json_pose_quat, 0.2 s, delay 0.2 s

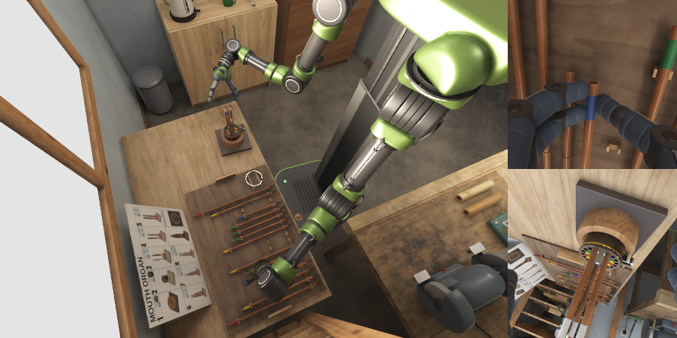R 464 -377 937, 18 66 -73, -90 -19 -39, 126, tips 0 -75 146, 12 74 147, -12 74 147. L 503 462 813, -2 19 -98, 11 -97 -19, 4, tips 0 10 145, 12 -11 146, -12 -11 146. Base. Camera 559 502 1911, -12 -43 -90, -96 28 0
{"right": {"position": [0.464, -0.377, 0.937], "rotation": [0.343, -0.759, 0.538, 0.126], "gripper": 0.126, "thumb": [0.000, -0.075, 0.146], "index": [0.012, 0.074, 0.147], "middle": [-0.012, 0.074, 0.147]}, "left": {"position": [0.503, 0.462, 0.813], "rotation": [0.097, -0.994, -0.056, 0.004], "gripper": 0.004, "thumb": [0.000, 0.010, 0.145], "index": [0.012, -0.011, 0.146], "middle": [-0.012, -0.011, 0.146]}, "base": [0.000, 0.000, 0.000]}

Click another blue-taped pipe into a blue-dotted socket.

{"right": {"position": [0.464, -0.377, 0.936]}, "left": {"position": [0.503, 0.461, 0.820], "rotation": [0.109, -0.993, -0.048, -0.002], "gripper": 0.000, "thumb": [0.000, -0.003, 0.139], "index": [0.012, 0.001, 0.141], "middle": [-0.012, 0.000, 0.142]}}
